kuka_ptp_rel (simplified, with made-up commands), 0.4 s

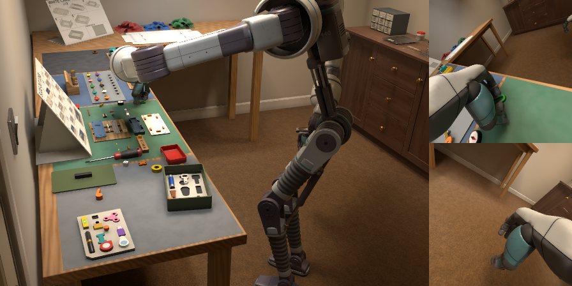R joints 11 63 -86 110 -23 -82 160, 74 -415 515, 0 -1 -100, 50 -86 1, 60, tips 21 18 153, 30 98 155, 6 98 154. L joints 93 41 -93 84 107 -48 -52, 738 105 849, 0 1 -100, -12 99 1, 8, tips 24 -37 133, 27 -76 135, 9 -54 90. Torso joints 502. Base. Camera -431 1791 1676, 38 -81 -45, -90 -43 2

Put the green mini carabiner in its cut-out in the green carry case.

R: GRIP(60.0)
L: PTP_REL {A1 -0.02, A2 -0.02, A3 0.01, A4 -0.05, A5 0.02, A6 -0.01, A7 -0.03}
L: GRIP(0.0)
L: SET_thumb({thumb_x 0.1, thumb_y -1.5, thumb_z 0.4})
L: SET_index({index_x -0.3, index_y 2.2, index_z -0.7})
L: SET_middle({middle_x 0.0, middle_y -0.9, middle_z -4.9})
